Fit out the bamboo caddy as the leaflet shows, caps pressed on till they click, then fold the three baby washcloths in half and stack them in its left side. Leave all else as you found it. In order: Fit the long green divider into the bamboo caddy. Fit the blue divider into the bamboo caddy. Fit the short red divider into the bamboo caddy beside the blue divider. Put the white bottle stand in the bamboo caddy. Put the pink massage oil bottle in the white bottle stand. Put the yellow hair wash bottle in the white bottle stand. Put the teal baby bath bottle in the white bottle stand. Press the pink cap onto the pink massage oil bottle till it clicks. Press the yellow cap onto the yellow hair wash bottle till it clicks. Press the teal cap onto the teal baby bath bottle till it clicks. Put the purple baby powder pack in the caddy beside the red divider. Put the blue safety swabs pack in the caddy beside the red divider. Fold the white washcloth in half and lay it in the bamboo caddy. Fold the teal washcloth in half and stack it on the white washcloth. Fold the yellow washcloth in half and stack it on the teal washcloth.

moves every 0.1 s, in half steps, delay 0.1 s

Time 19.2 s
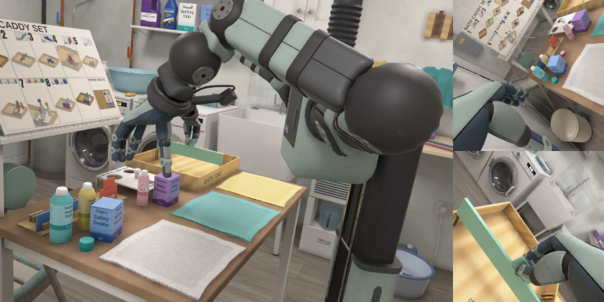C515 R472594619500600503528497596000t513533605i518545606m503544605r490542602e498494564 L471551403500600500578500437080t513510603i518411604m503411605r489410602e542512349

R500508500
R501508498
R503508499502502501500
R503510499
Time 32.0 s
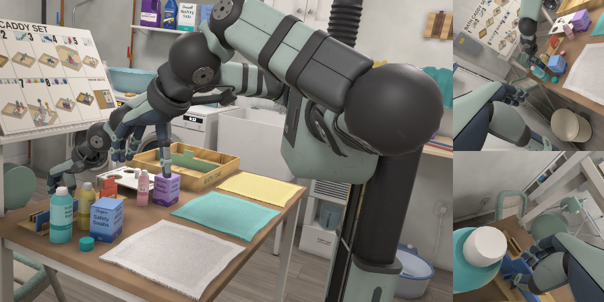C515 R408606478500600500404500528022t513522604i518556605m503556605r490557602e485520499 L471551403500600500578501437080t513510603i518411604m503411605r489410602e542512349

hold
Rt500501500i500498500m500499500r500499500
Rt500505500i500495500m500495500r500495500
Ri500495500
Rt500504500i500495500m500495500r500495500
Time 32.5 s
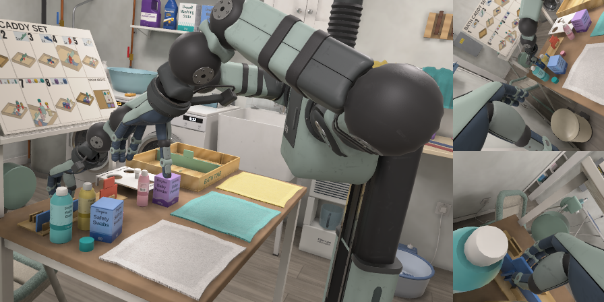C515 R408606478500600500404500528017t513524604i518553605m503554605r490554602e486520499 L471551403500600500578501437080t513510603i518411604m503411605r489410602e542512349

Rt500504500i500494500m500495500r500495500
Rt500504500i500494500m500495500r499495500
Rt500504500i500494500m500495500r500495500
Rt500504500i500494500m500495500r500495500
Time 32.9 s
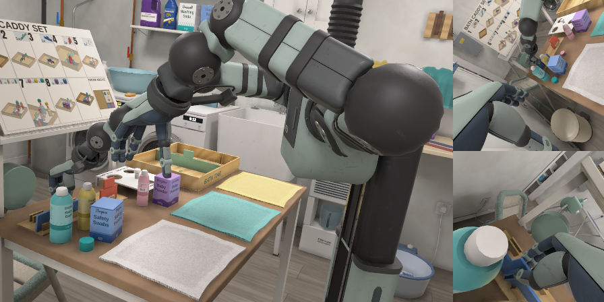C515 R408606478500600500404500528006t513529604i518547606m503548605r489548602e486520499 L471551403500600500578501437080t513510603i518411604m503411605r489410602e542512349

Rt499500500i500499499m500495500r500495500
Rt501513495i499492496m500497498r500494500
Rt503527487i499484492m501495496
Rt505536478i498478488m501492494
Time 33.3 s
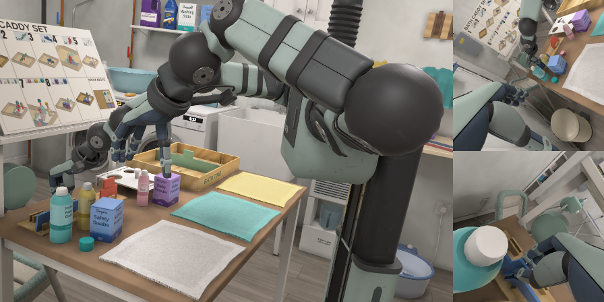C515 R408606478500600500404500528001t513531604i517545605m503544605r489542603e486520499 L471551403500600500578501437080t513510603i518411604m503411605r489410602e542512349

Rt505534480r501493497
Ri500478488m500491495r501492496
hold
hold
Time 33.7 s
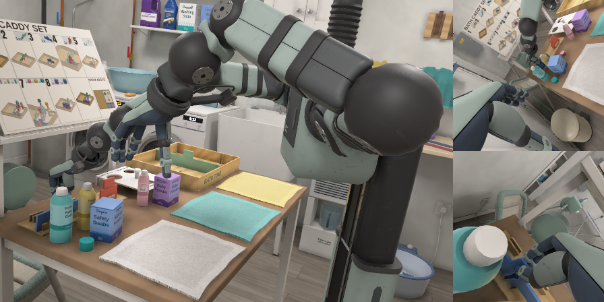C515 R408606478500600500404500528000t514532604i518544605m504543604r489541603e486520499 L471551403500600500578500437080t513510603i518411604m503411605r489410602e542512349

R503498502r502494497
hold
R503494502
R503486502
R503474502m501493496r502493497
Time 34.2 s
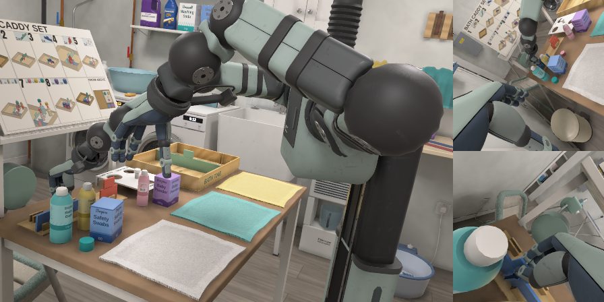C515 R408606478500600500404500528000t514532604i518544605m503543604r489541602e486520499 L471551403500600500578501437080t513510603i518411604m503411605r489410602e542512349

R502464504e497486505
R502456504e499478509
R502452504e501474505
R502448504t502533480r501497498
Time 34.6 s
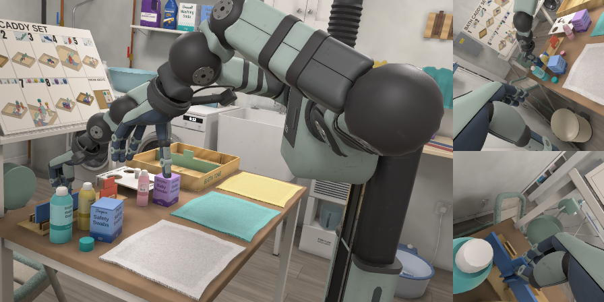C515 R408599478500600500404500528000t514532604i518544605m503542604r489539602e486515500 L471551403500600500578501437080t513510603i518411604m503411605r489410602e542512349

R503448502
R506450510
R513458529501500498500m501494497r502494497
R523470551
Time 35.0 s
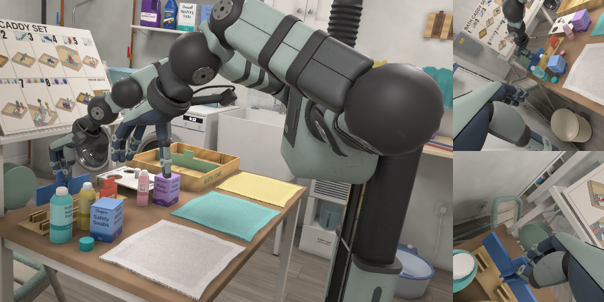C515 R408588479500600500404500528000t514533604i518545605m503542604r489540602e487507502 L471551403500600500578501437080t513510603i518411604m503411605r489410602e542512349

R533484570
R540494582
R542498586
R542498586
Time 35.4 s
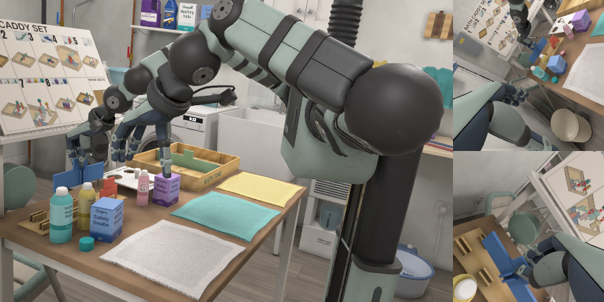C515 R414584492500600500404500528000t515533604i518545605m504543604r490539602e488495514 L471551403500600500578501437080t513510603i518411604m503411605r489410602e542512349

R542498583e514466555
R542498583
R542498583
R541498584
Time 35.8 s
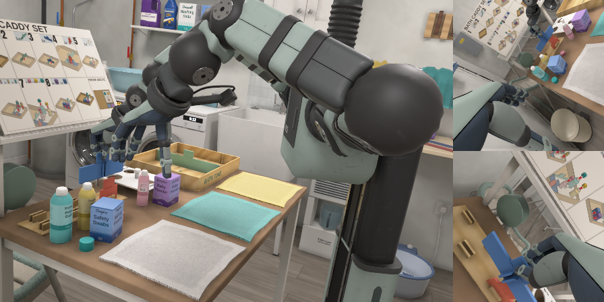C515 R423584510500600500404500528000t515533604i518545605m504543604r490539602e491487527 L471551403500600500578501437080t513510603i518411604m503411605r489410602e542512349

R541500587
R541500584
R542498583
R541498584
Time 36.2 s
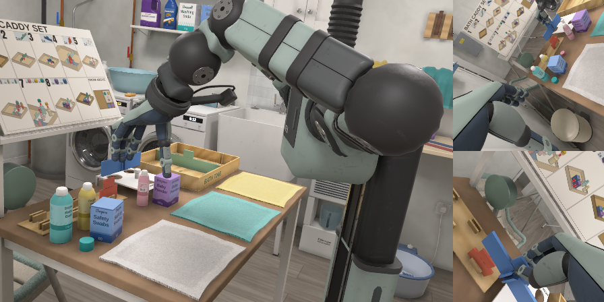C515 R431584528500600500404500528000t515533604i518545605m504543604r490539602e496482541 L471551403500600500578501437080t513510603i518411604m503411605r489410602e542512349

R542498586
R543498584t501533480m500494497r501494496
R544498582
R548500580
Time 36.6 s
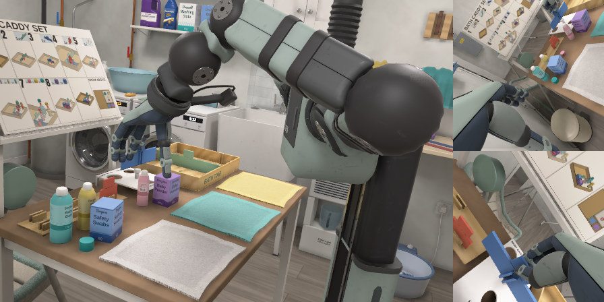C515 R440584546500600500404500528000t514533604i518545605m504543604r490539602e504479555 L471551403500600500578501437080t513510603i518411604m503411605r489410602e542512349

R552500577
R556500575
R559500572e563506563
R564500568501498498500
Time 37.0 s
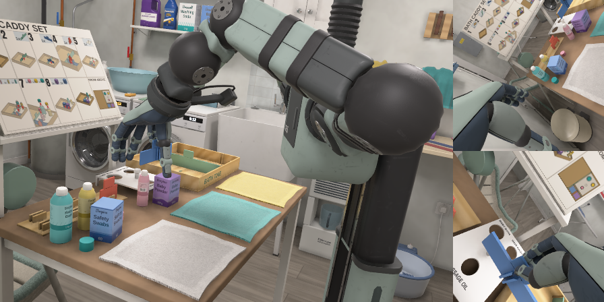C515 R451584563500600500404500528000t514533604i518545605m504543604r490539602e515479569 L471551403500600500578500437080t513510603i518411604m503411605r489410602e542512349

R569502564
R571504561e553492520
R569504560500498500500e532478493
R567500560e516474481
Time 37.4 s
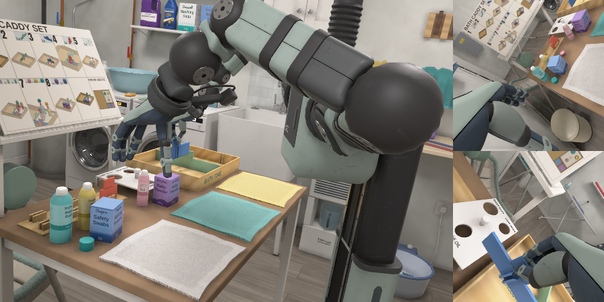C515 R465585578501600500404501527000t514533604i518545605m504543604r490539602e530479579 L471551403500600500578500437080t513510603i518411604m503411605r489410602e542512349

R565500564t500533480i497477487m500495497e504480481
R562502567e495488488
R556502570e490498494
R549500571e487506499
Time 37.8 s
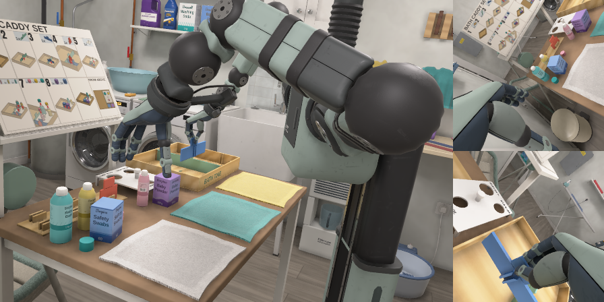C515 R479585591501600500404501526000t514533604i518545605m503543604r490539602e532474575 L471551403500600500578500437080t513510603i518411604m503411605r489410602e542512349

R542502571e481514505
R538502574e478522510
R536502573e477528515
R536500573e479532520
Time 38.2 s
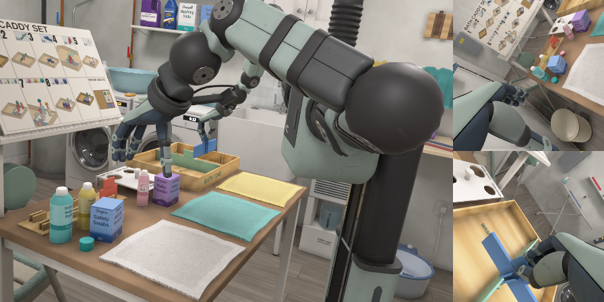C515 R488586607501600500404501526000t514533604i518545605m503543604r490539602e528477576 L471551403500600500578500437080t513510603i518411604m503411605r489410602e542512349

R535500574e494532526
R534504569
R528512554t500533480m501496498
R519516535
